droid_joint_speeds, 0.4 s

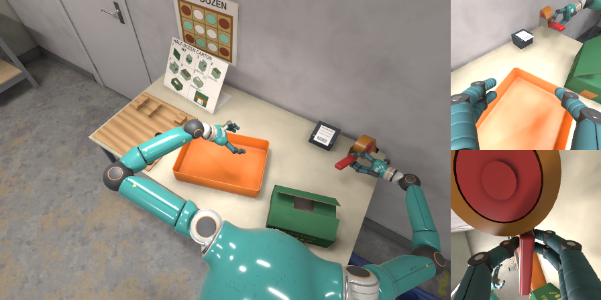R joints 64 66 -33 73 137 -51 113, 664 -240 129, 44 84 -32, -23 -23 -94, 16, tips 0 -16 145, 12 18 147, -12 16 146. L joints 130 115 -97 125 -58 42 -118, 482 262 256, 51 -58 -64, -80 -59 -10, 95, tips 0 57 145, 12 -56 146, -12 -56 146. Torso joints 404. Base. Camera -134 79 1117, 53 21 -83, 36 -93 -1

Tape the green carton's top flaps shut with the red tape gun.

[0.09, 0.12, -0.04, 0.17, -0.41, 0.07, -0.41, 0.99, 0.000, 0.000, 0.000, 0.000, 0.000, 0.000, 0.000, 0.000, 0.000, 0.09, -0.76, -0.08, -0.09, -0.64, -0.26, 0.82, 0.24, 0.000, 0.000, 0.000, 0.000, 0.000, 0.000, 0.000, 0.000, 0.000, 0.001, 0.000, 0.000, 0.000]
